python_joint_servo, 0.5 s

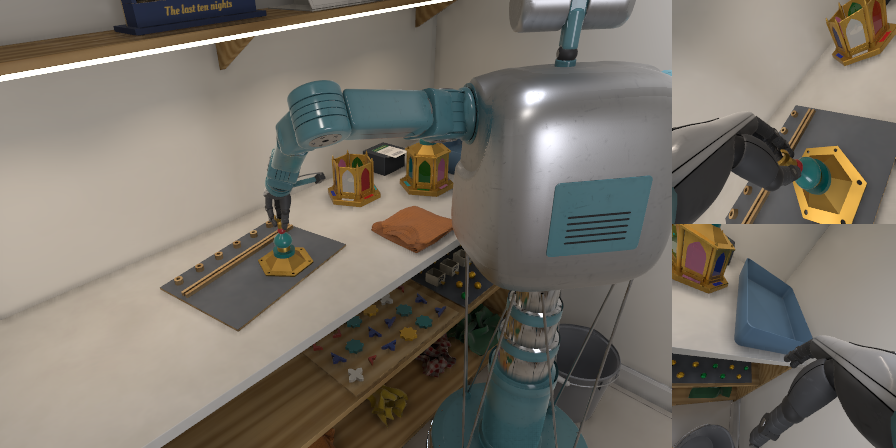R joints 10 26 -5 139 18 -101 23, 399 -253 142, 0 0 -100, 100 0 0, 96, tips 15 -12 123, 21 106 124, 4 106 125. L joints 69 129 -104 118 65 -18 33, 206 602 131, -1 0 -100, -90 -43 1, 12, tips 17 -32 124, 21 -60 125, 3 -59 125. Torso joints 349. Base. Camera -878 512 733, 87 -4 -50, -8 -100 -6
right.servo_j([0.171, 0.446, -0.095, 2.422, 0.322, -1.767, 0.398])
right.gripper.move(0.096)
right.move_thumb(0.015, -0.012, 0.123)
right.move_index(0.021, 0.106, 0.124)
right.move_middle(0.004, 0.106, 0.125)
left.servo_j([1.212, 2.255, -1.811, 2.052, 1.143, -0.312, 0.570])
left.gripper.move(0.012)
left.move_thumb(0.017, -0.032, 0.124)
left.move_index(0.021, -0.060, 0.125)
left.move_middle(0.003, -0.059, 0.125)
torso.move(0.349)
base.move(0.000, 0.000, 0.000)

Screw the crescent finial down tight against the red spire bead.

right.servo_j([0.175, 0.446, -0.094, 2.425, 0.324, -1.773, 0.399])
left.servo_j([1.227, 2.262, -1.814, 2.055, 1.156, -0.321, 0.549])
left.gripper.move(0.024)
left.move_thumb(0.016, -0.027, 0.124)
left.move_index(0.021, -0.065, 0.125)
left.move_middle(0.004, -0.066, 0.126)
torso.move(0.348)
